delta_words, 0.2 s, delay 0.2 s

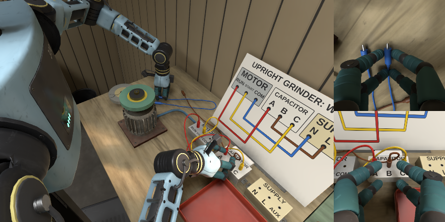R 163 558 333, 71 58 40, 52 -6 -85, 22, tips 19 -19 131, 19 19 131, -19 20 131, -19 -20 131. L -32 638 716, -4 100 1, 22 0 98, 10, tips 19 10 132, 19 -16 133, -19 -7 130, -19 7 130. Base. Camera 1453, -1 72 70, 100 2 0

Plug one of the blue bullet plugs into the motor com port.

R away 1 tipaway 0 open 1t500500500i500500500m500500500r500500500 L down 4 tipaway 0 close 2t499497498i500499501m500501500r500499499 B500500500
